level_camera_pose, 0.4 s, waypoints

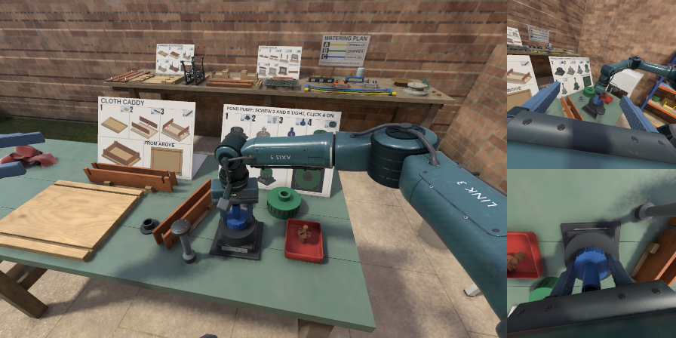R -45 446 392, 0 100 0, -100 0 -6, 55. L -399 195 320, 89 7 46, 46 -2 -89, 110. Base. Camera 1337, 0 59 81, 100 0 0
R489612348500600500400500494055 L400549330589507546546498411110 B500500500

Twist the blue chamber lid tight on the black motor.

R489612348500600500433500574042
